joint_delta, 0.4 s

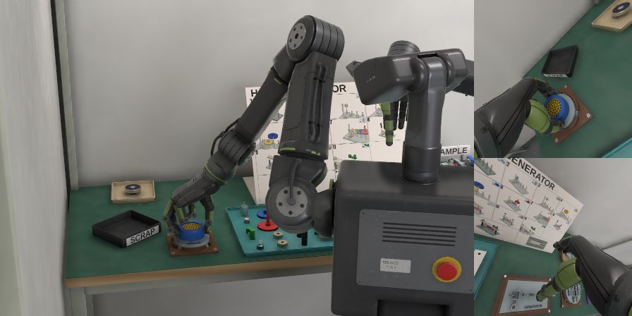R joints 114 9 -81 89 -103 96 -102, 478 47 996, 0 0 -100, 100 0 0, 96, tips 15 -12 123, 21 106 124, 4 106 125, -13 107 122, -28 104 102. L joints 149 -6 139 135 133 -14 114, 263 471 820, 0 -1 -100, 20 -98 1, 50, tips 15 -12 124, 24 -78 125, 7 -78 125, -10 -43 56, -22 -42 51. Torso joints 232. Base. Camera -1287 90 1571, 92 16 -34, 17 -98 -1

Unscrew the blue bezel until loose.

L499496488512449534514486t501495500i499502499m500502500r500500500l501501500 B500500500
